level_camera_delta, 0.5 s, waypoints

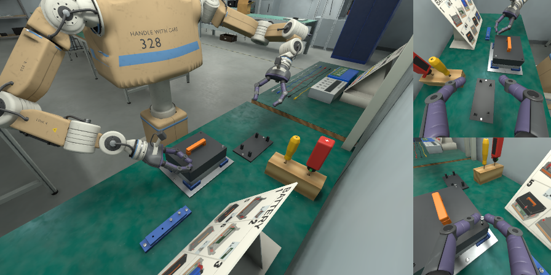R -53 455 422, 85 50 15, 17 0 -98, 6, tips 0 -11 146, 0 11 147. L 235 335 649, -45 64 -62, -82 0 58, 62, tips 0 40 146, 0 -39 146. Base. Camera 578, 1 63 78, 100 -2 0

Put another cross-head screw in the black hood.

R500503499500501500494t500502499i500497499 L500500500500499499501t500500500i500500500 B500500501
